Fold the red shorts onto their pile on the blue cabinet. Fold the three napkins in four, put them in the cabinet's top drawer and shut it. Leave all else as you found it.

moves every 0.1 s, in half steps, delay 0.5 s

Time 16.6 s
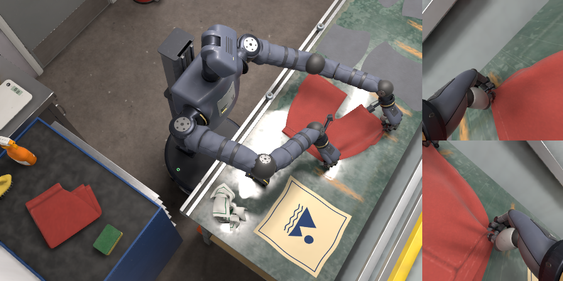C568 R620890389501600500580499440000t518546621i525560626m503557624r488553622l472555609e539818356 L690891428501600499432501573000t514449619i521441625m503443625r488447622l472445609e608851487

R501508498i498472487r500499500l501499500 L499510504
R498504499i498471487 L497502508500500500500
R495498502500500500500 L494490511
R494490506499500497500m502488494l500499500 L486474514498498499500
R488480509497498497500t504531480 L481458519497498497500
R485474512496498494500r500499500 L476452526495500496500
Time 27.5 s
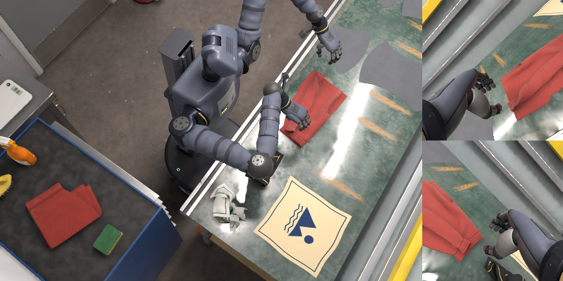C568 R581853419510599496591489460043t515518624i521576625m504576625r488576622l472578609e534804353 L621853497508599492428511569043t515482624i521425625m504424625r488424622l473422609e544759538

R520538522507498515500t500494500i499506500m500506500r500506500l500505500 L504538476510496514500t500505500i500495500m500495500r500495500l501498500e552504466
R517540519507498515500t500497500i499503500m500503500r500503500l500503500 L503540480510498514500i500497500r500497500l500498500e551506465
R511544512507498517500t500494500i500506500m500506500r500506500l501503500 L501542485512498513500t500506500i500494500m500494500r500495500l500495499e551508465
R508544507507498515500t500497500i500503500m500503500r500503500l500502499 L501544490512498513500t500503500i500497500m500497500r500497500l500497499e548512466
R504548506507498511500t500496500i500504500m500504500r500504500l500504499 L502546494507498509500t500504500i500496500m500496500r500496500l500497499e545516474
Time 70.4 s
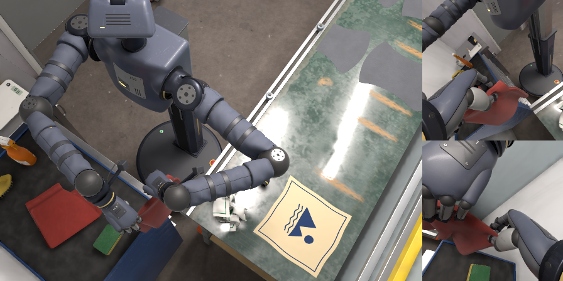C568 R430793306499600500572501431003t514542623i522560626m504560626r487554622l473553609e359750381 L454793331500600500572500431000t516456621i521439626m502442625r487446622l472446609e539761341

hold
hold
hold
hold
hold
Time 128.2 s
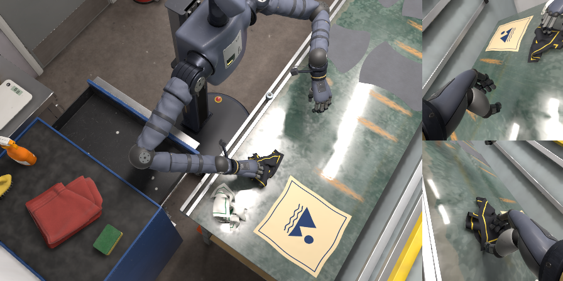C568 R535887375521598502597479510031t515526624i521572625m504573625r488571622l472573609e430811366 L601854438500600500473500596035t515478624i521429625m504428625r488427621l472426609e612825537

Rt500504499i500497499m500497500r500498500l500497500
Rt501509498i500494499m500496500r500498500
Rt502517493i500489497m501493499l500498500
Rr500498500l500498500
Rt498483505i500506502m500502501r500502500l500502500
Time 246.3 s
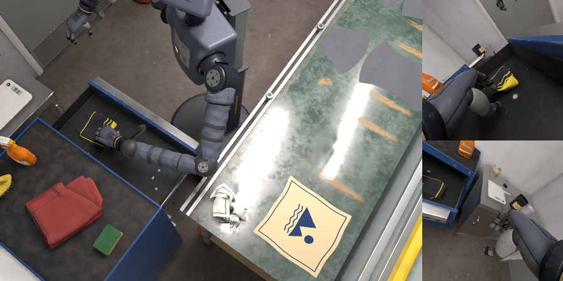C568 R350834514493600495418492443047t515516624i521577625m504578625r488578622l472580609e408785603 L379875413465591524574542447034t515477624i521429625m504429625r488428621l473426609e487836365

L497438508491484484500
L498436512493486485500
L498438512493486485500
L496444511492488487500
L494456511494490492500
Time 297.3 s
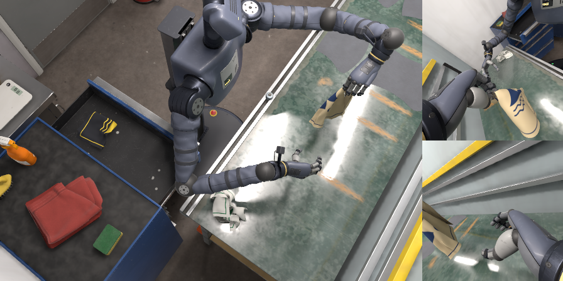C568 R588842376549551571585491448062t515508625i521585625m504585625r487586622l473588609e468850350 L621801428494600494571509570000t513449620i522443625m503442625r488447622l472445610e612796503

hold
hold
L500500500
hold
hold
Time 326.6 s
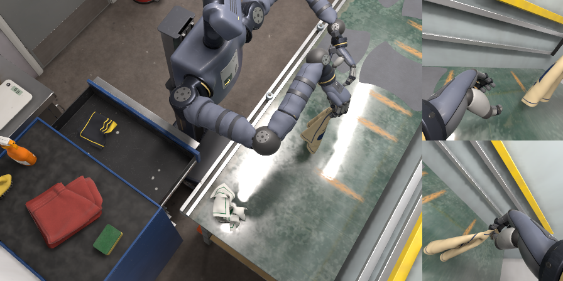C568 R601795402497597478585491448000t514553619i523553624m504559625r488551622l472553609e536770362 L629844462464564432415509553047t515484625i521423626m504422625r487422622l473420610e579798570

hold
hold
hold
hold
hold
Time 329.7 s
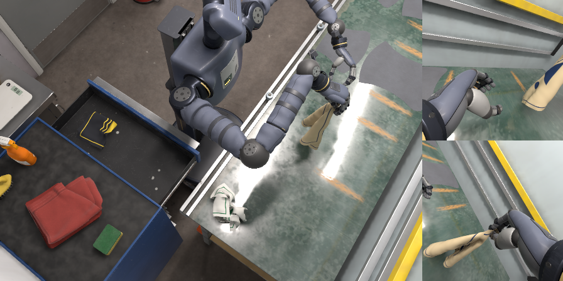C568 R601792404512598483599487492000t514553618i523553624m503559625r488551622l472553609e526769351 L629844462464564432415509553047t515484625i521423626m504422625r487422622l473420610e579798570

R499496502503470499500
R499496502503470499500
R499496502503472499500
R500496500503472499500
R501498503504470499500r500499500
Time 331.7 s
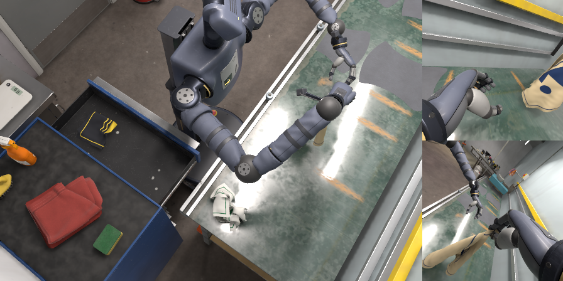C568 R602789408520597515552477582000t514554618i523552624m503559626r488551622l472552609e523787344 L629844462464564432415509553047t515484625i521423626m504422625r487422622l473420610e579798570

hold
hold
R498498499
hold
hold
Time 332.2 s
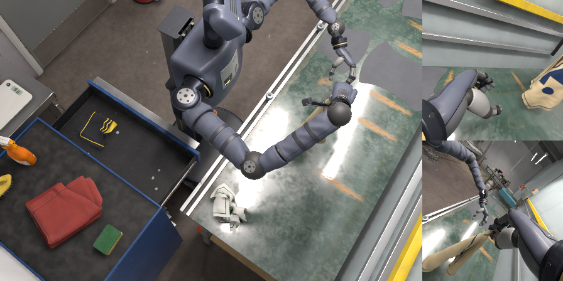C568 R602788409517596521533475591000t513554618i523552624m503559626r488551622l472552609e528789348 L629844462464564432415509553047t515484625i521423626m504422625r487422622l473420610e579798570

hold
hold
hold
hold
hold
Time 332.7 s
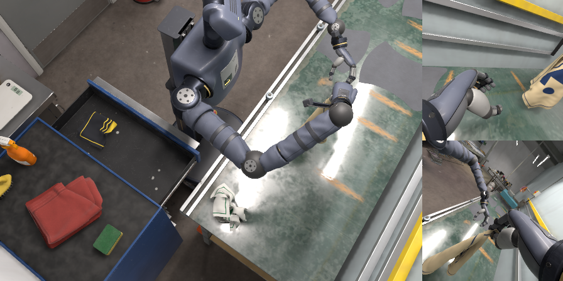C568 R602788409516596521532475591000t513554618i523552624m503559626r488551622l472552609e528789349 L629844462464564432415509553047t515484625i521423626m504422625r487422622l473420610e579798570

hold
hold
hold
hold
hold
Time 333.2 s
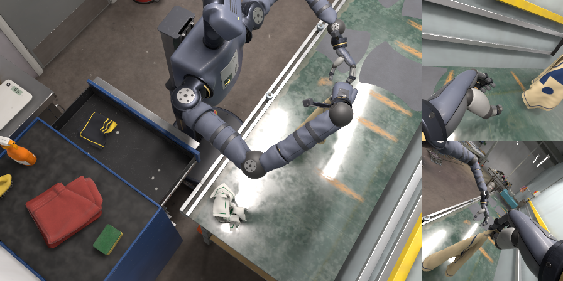C568 R602788409516596521532475591000t513554618i523552624m503559626r488551622l472552609e528789349 L629844462464564432415509553047t515484625i521423626m504422625r487422622l473420610e579798570

R500506500
R503514499 L499500497500498500500
R505522498 L500500494
R508526496 L501500492500496500500
R511528493501500498500 L503502492500494500500
R515526493 L501502492500494500500t500499500i500501500m500501500r500501500
R518524491499502496500 L501504490497494501500
R520522490499504496500 L501504490497494501500l500501500
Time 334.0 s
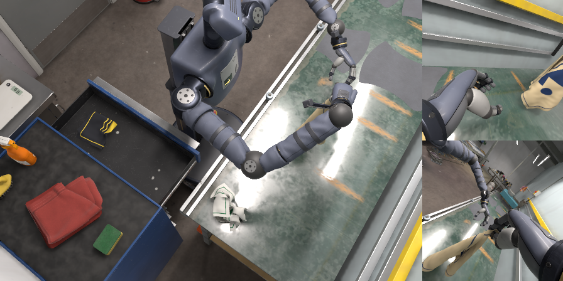C568 R602790408516596521532475591000t513554618i523552624m503559626r488551622l472552609e528790349 L628844461465564432415509552047t515484625i521423626m504422625r487422622l473420610e579798570

R524518487500504494500e500506500 L501506490499492502500
R528516487498504493500e501504503 L502504488497492501500
R529516485498504493500e507500505 L503506486497494501500
R528516487500504494500 L504508489497494501500i500501500r500501500
R528514487500504494500 L505506487498492499500
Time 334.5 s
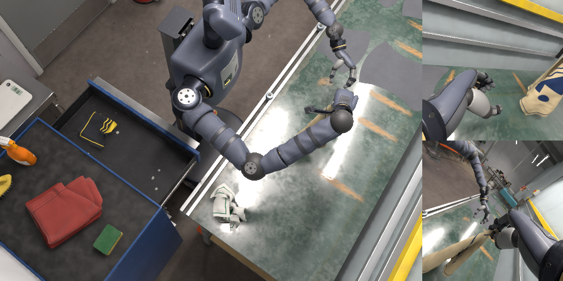C568 R606797407519596521532474591000t513554618i523552624m503559626r488551622l472552609e528795349 L629845459468563429412509548045t515483625i521423626m504423625r487423622l473420610e580799569

R528514487498504493500 L503506486498492499500t500499500m500501500
R528512487498506493500 L503506486497492501500
R528512487500506494500 L503506486497492501500l500501500
R528510487500506494500 L503508484497492501500
R529510485500506494500 L503508484497490501500
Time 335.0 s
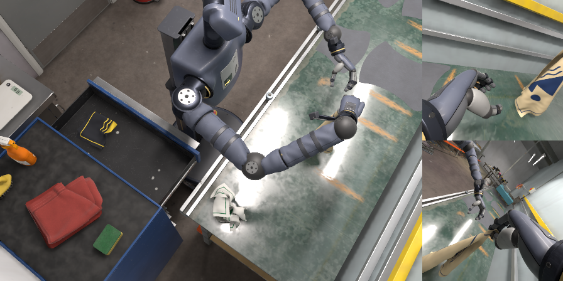C568 R614802403525595520534472590000t513554618i523552624m503559626r488551622l472552609e529796350 L630847456472561426409509541045t515483625i521424626m504423625r487423622l473421610e581801568

R526510486500504494500 L503510484499492502500
R523508489500504494500 L503508486498492499500i500501500r500501500e506516489
R518506491499504496500 L503506491498494499500e503514492
R513504494499502496500 L503504492498496499500e502512494
R508502496499502497500 Le501508498
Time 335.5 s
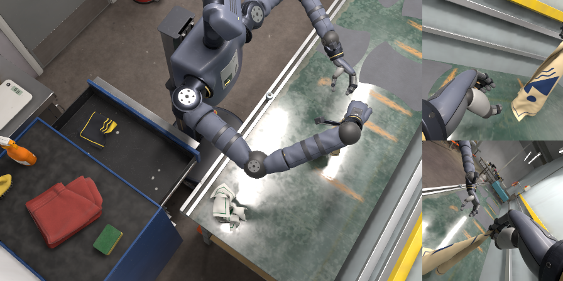C568 R622805399531593518537471588000t513554618i523552624m503559626r488551622l472552609e531798352 L631849451477559423407509534043t515482625i521424626m504424625r487424622l473422610e583804566

hold
hold
hold
hold
hold
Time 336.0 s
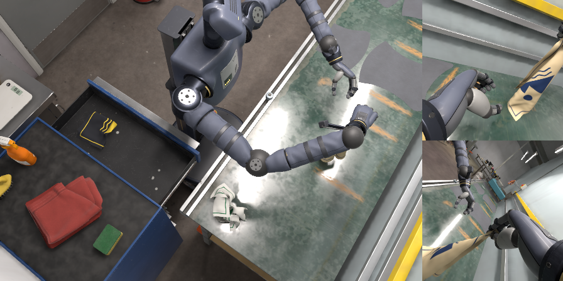C568 R628807396536592517538469587000t513554618i523552624m503559626r488551622l472552609e532799353 L632850448481558421405509529043t515482625i521425626m504424625r487424622l473422610e584808564

hold
hold
hold
hold
hold
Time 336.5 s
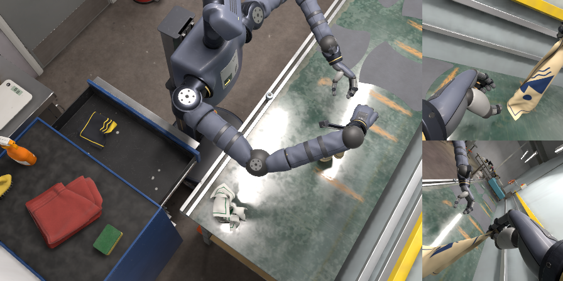C568 R628807396536592516539469587000t513554618i523552624m503559626r488551622l472552609e532799354 L632850448482558421405509529043t515482625i521425626m504424625r487424622l473422610e584808564

hold
hold
hold
hold
hold
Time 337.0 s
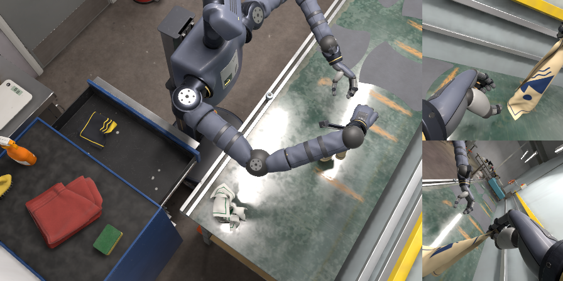C568 R628807396536592516539469587000t513554618i523552624m503559626r488551622l472552609e532799354 L632850448482558421405509529043t515482625i521425626m504424625r487424622l473422610e584808564

hold
hold
hold
hold
hold
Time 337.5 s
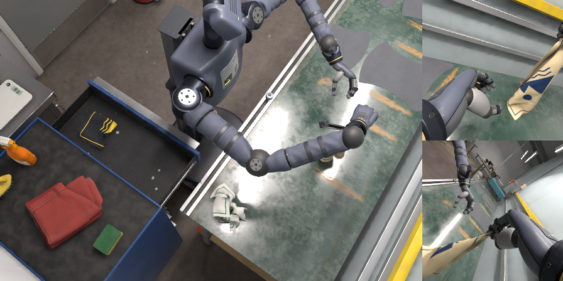C568 R628807396536592516539469587000t513554618i523552624m503559626r488551622l472552609e532799354 L632850448482558421405509529043t515482625i521425626m504424625r487424622l473422610e584808564

hold
hold
hold
hold
hold
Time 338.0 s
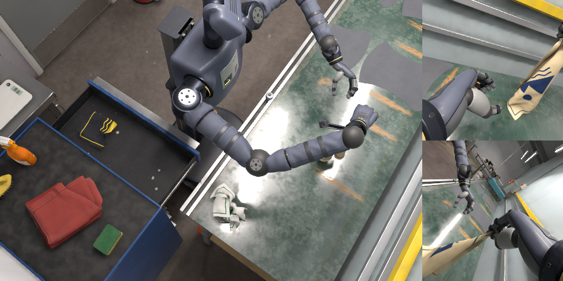C568 R628807396536592516539469587000t513554618i523552624m503559626r488551622l472552609e532799354 L632850448482558421405509529043t515482625i521425626m504424625r487424622l473422610e584808564

hold
hold
hold
hold
hold
hold
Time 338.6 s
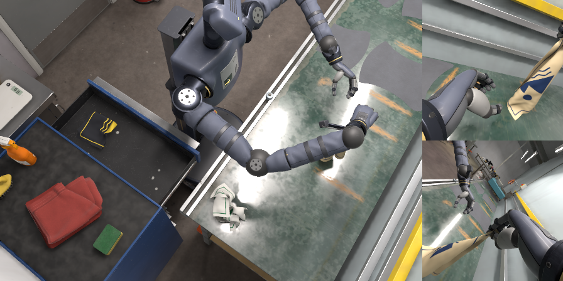C568 R628807396536592516539469587000t513554618i523552624m503559626r488551622l472552609e532799354 L632850448482558421405509529043t515482625i521425626m504424625r487424622l473422610e584808564

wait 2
L505502491499500502500t500499500m500501500l500501500
L511506481i500501500r500501500l500502500
L518508468499500504500t500493499i500503500m500502500
L523510459497500503500t500497500m500503500r500503500
L524512451497500503500t500491498i500505499m500503499r500502500l500502500
L523516447497500503500t500499500i500502500m500503500r500503500
L521518446497500503500t500495499i500503499l500503500
L519518447497500503500t500501501i500500501m500502501r500503500l500501500
L514518448496500505500t500495499i500503499m500501499l500502500
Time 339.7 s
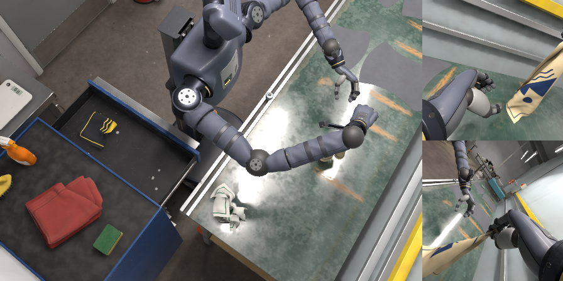C568 R628807396536592516539469587000t513554618i523552624m503559626r488551622l472552609e532799354 L635852443480557420405508529038t515479624i521427626m504426625r488425622l473423610e587811560

L510520448496500505500t500501501i500501501m500502500r500502500
L505522449497498503500t500495499i500503499m500502499l500503500
L503522450497498503500t500501501i500501501m500502501r500502500
L498524451494500504500t500493499i500504499m500502500l500503500
L496524450494500504500t500501500i500501500m500502500r500502500
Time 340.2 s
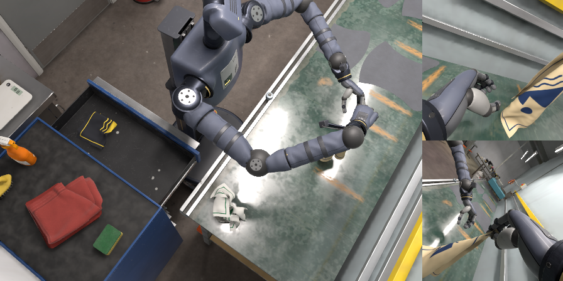C568 R628807396536592516539469587000t513554618i523552624m503559626r488551622l472552609e532799353 L640856430478554419405506529029t515474624i521431625m504429625r488429622l473426610e593820548

L495524454496500505500t500494499i500503499l499502500
L494522458496500505500t500503500i500498500m501500500r500502500l499502500
L492516468495498502500t500497500i500501500m500501500
L493512478497498503500t500503501i500498501m500499500r500501500
L495508490t500496500i500502500m500501500
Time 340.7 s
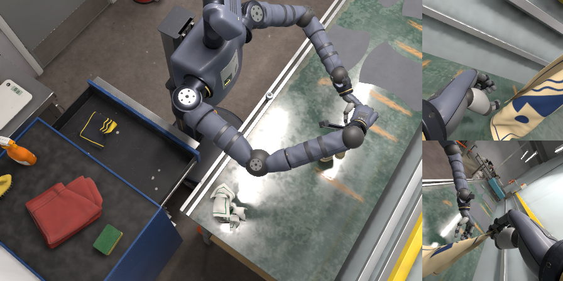C568 R628807396536592516539469587000t513554618i523552624m503559626r488551622l472552609e532799354 L641862415475549416404502529022t515470624i521434625m504432625r488432622l473429610e596829535

Lt500503500i500500501
L500500500t500502500
Li500499500
hold
hold
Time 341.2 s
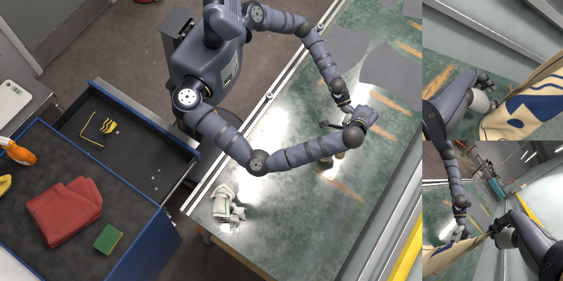C568 R628807396536592516539469587000t513554618i523552624m503559626r488551622l472552609e532799354 L640867405474545415404500529021t515470624i521434625m504433625r488434622l472432610e596836526

L498502495
L496504492
L494508487
L493508483
L493510478
L493512478r500502500l500503500
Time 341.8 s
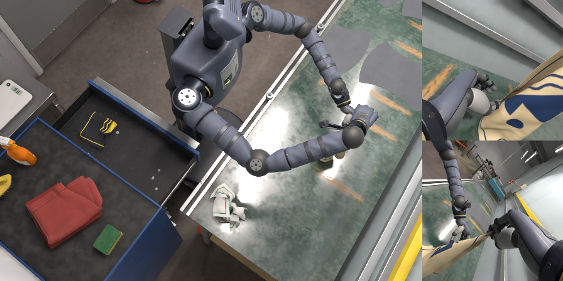C568 R628807396536592516539469587000t513554618i523552624m503559626r488551622l472552609e532799354 L640867405474545415404500529023t515471624i521434625m504434625r488434622l472432610e596836526

L493512478t500494499i500503500m500501500r500505500l500505500
L494512481t500498500m500503500r500502500l500502500
L495508483t501490498i500505499r500503500l500503500
L498506489t500501501i500501500r500499500l500499500
Lt501493498i500505499m500502499r500504500l500504500
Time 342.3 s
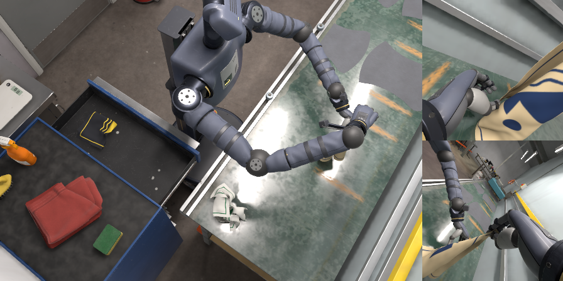C568 R628807396536592516539469587000t513554618i523552624m503559626r488551622l472552609e532799354 L638869401474545415404500529023t515471624i521434625m504434625r488434622l472432610e595839522

Lt499505501i500499500m499500500r500499500l500498500
L500498500t499501501i500501501m500502501r500501500l500501500
Lt500497500i500501500m500501500r500503500l500503500
Lt500500501i500501500m500502500r500501500l500501499
hold
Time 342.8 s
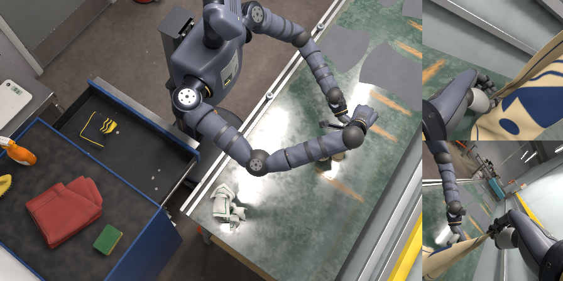C568 R628807396536592516539469587000t513554618i523552624m503559626r488551622l472552609e532799354 L637872396474545415404500529014t516466624i521438625m504437625r488437622l472436610e593842517

Lt500500501i500502501m500504501r500502500l500502500
Lt500496499i500501500m500501500r500504500l500504500
Lt502482494i500509497m500504498r500505500l500505500
Lt500499500i500502500m500501500r500501500l500501500
Lt499500501i500502501m500504501r500504500l500504500
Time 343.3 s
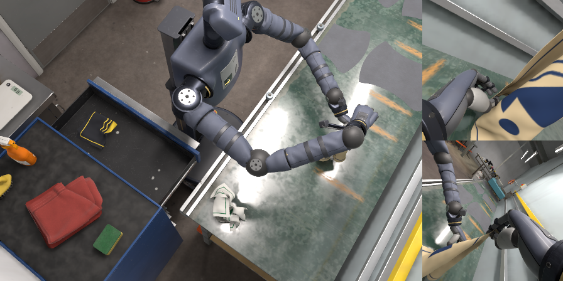C568 R628807396536592516539469587000t513554618i523552624m503559626r488551622l472552609e532799354 L637872396474545415404500529011t515465624i521440625m504439625r488440622l472438609e593842517

Lt499507502i500496501m500503501r500505500l500505500
Lm500505500
Lm500506500r500506500l500505500
Lr500505500l500505500
Lm500506500
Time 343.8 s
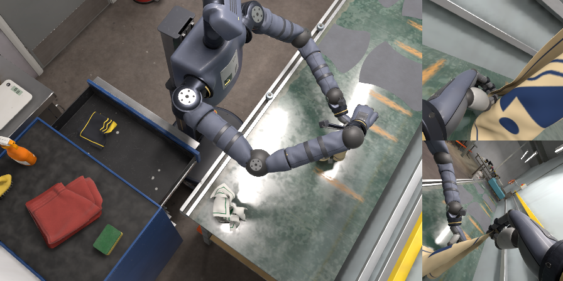C568 R628807396536592516539469587000t513554618i523552624m503559626r488551622l472552609e532799354 L637872396474545415404500529001t516459623i521444625m504442625r488444622l472441609e593842517

Lt501492498i500504499m500502499r500499500l501500500
Lt503475490i499513495m501506496
Lt505462480i499521491m501509494r500498500
Lt505463478i499519491m501511493
Lt504466479
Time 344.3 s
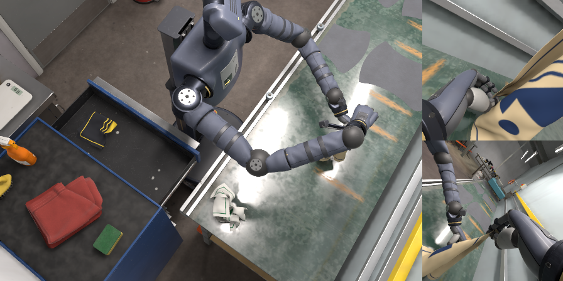C568 R628807396536592516539469587000t513554618i523552624m503559626r488551622l472552609e532799354 L637872396474545415404500529005t515464624i521440625m504450626r487452622l472449609e593842517

Li498519491r500501500l499501500
Lm500509495r500502500
hold
Lt503470480l500501500
Li494519491
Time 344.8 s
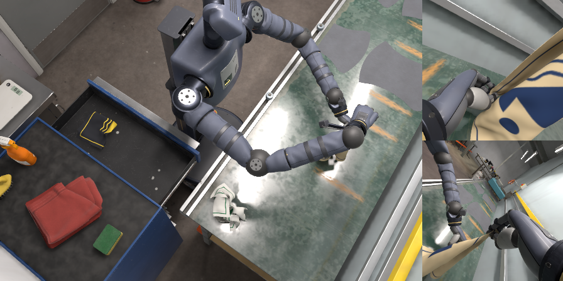C568 R628807396536592516539469587000t513554618i523552624m503559626r488551622l472552609e532799354 L637872396474545415404500529000t517453621i522445624m504453624r487450622l473448609e593842517

hold
hold
Li498522490
hold
hold
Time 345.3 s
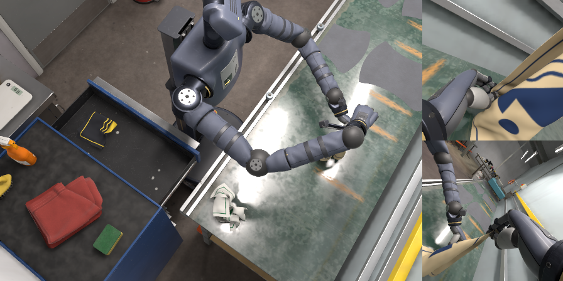C568 R628807396536592516539469587000t513554618i523552624m503559626r488551622l472552609e532799354 L637872396474545415404500529000t519451621i526445624m507454623r487452622l472450609e593842517

hold
R497500497t506522486i497483491 L502494507503502499500t502473482i499521490m498507496
R496500492502500501500t505517490i497486493m501487495 L505486515507502498500t501477487i500518492m498505497
R493500489503500503500t505514492i498487494m501488495 L508478520512502496500t500480489i498516493
R492500487503502503500t506511495i499487495m501489495 L508472524515504495500t498483491i495514494m498504498
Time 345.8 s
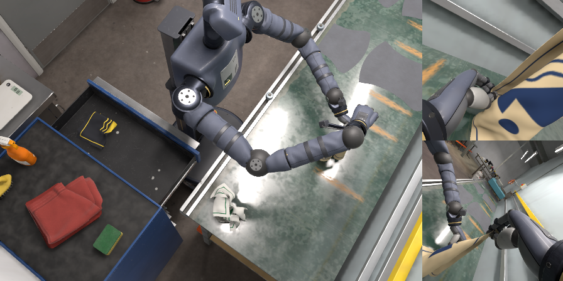C568 R628807396536592516539469587000t513554618i523552624m503559626r488551622l472552609e532799354 L637872396474545415404500529000t518451621i520443625m507455623r487452622l472450609e593842517

R491500482504502501500t505510495i498488495 L510468527517506493500t499485492l500501500
R490500481506502502500t505509496i497489495 L508466524520506492500t500486493i499514495m501501500
R490502481506502502500t505508496i498489495 L507464522522504493500t500487494
R490502481506502502500t505508497 L506466519522504493500i499513495
R488502481506502502500t505507497i499490496m502490495 L504466518520504492500t500488494i499513495
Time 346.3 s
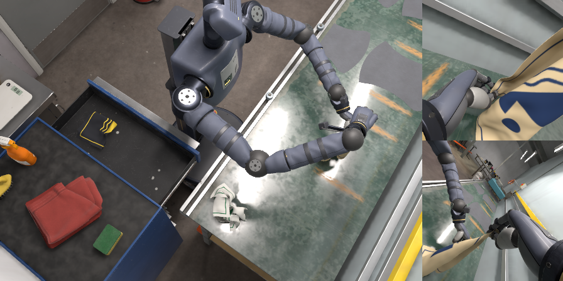C568 R627807395535592518539469586000t512554618i523553625m503559627r488551622l472552609e532799353 L638869400474552418405500530000t518451621i522442625m504457622r487452622l472450609e595839519

R487502483508502503500 L503466516520504492500
R490502481508502503500 L503468516522502493500
R490502481506502502500 L503466516522502493500
R490502481506502502500t505506497 L504466514520504492500t499489495
R490502481506502502500 L502466513520504492500i498512495
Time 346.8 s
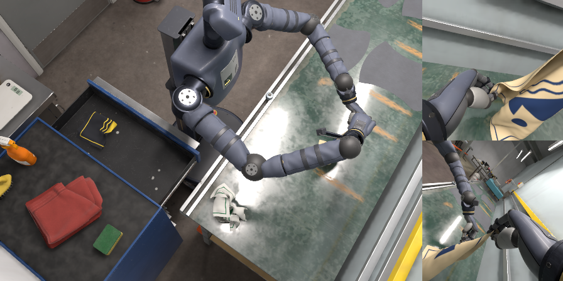C568 R625808390534592521542466584000t512554618i521554625m503559627r488551622l472552609e529801350 L640861406475566429406500534000t518451621i522442626m505456623r487452622l472451609e601828524

R488502481506504502500m500490495 L502468513522504491500
R487504483506504502500 L500466511522502493500e514464490
R489504483506502502500 L499466508520502492500
R489502483506502502500t505507498 L499464508520504492500
R489504483506502502500 L500466511522504491500
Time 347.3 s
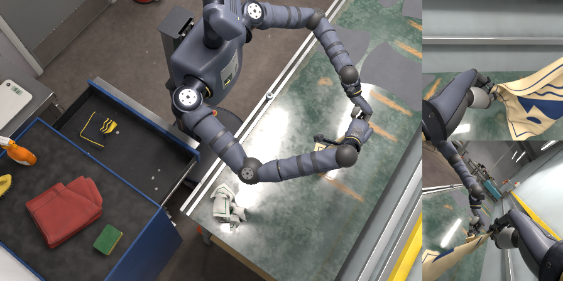C568 R621808385532591526544461581000t512554619i522554625m504559627r488551622l472552609e526803348 L642852411479581445407500537000t518451621i522442626m505456623r487452622l472451609e604820524

R489504483506502502500 L500464511520504490500
R488504481504504501500t505507497 L499464510520504490500
R488504481504504501500r500499500l500499500 L497462509520504490500
R489506483504504501500 L497462509520504490500
R489506483504504501500e485502488 L497464508520504492500
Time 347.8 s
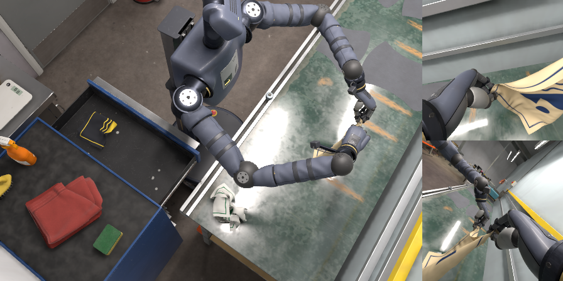C568 R618809380531590530547458577000t512553619i522554625m503559627r488551622l472552609e522805345 L642843415484591463408500539000t518451621i521441626m505456623r487452622l472451609e608812521

R489506483504502501500 L497464508520504492500
R489506483506502500500 L497462508519504490500
R489508483506504500500 L497462508519504490500
R489508483504504501500 L497462508520504490500
R489508483504504501500 L497462508520504490500
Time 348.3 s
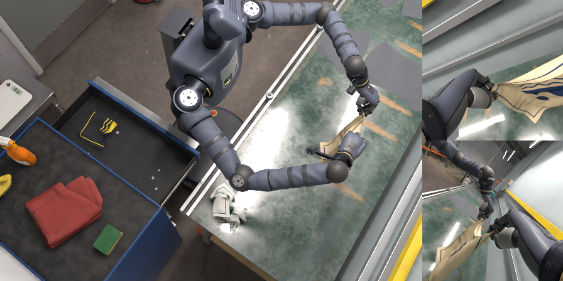C568 R615811376531589533550455574000t512553619i522554625m503559627r488550622l472552609e519808343 L642833418492598481409501543000t518451621i521441626m505456623r487452622l472451609e610804517

R489508483504504501500 L495462507520504490500e504462478
R490508486504502501500 L494466506518502491500
R491506488504502501500 L494468504515502493500
R493504491 L497476503513502494500
R494504494502502501500 L499482504510502497500
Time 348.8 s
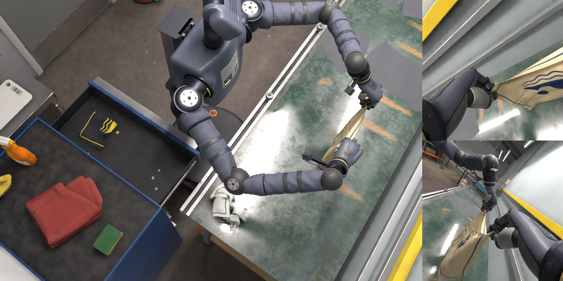C568 R612812372531588536552453571000t512553619i522554625m503559627r488550622l472552609e515810341 L642824421500600497411501546000t518451621i521441626m505456623r487452622l472451609e612797512

R498502495 L499490502507502498500
L500496500
L500500500500500500500
hold
hold
